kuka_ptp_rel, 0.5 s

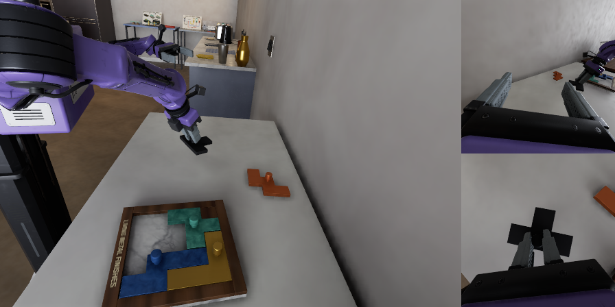R joints 132 55 42 129 74 48 17, 469 -148 111, 36 31 -88, 66 -75 0, 21. L joints 138 111 48 128 -28 -39 121, 474 267 288, 63 -78 -7, -78 -61 -15, 94. Torso joints 746. Base. Camera 373 -857 482, 27 82 -51, 96 -26 9

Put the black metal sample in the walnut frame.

R: PTP_REL {A1 17.02, A2 36.74, A3 -13.08, A4 6.43, A5 -16.02, A6 25.96, A7 -23.11}
R: GRIP(0.0)
L: PTP_REL {A1 0.06, A2 -0.09, A3 -0.10, A4 -0.09, A5 0.07, A6 0.03, A7 -0.08}
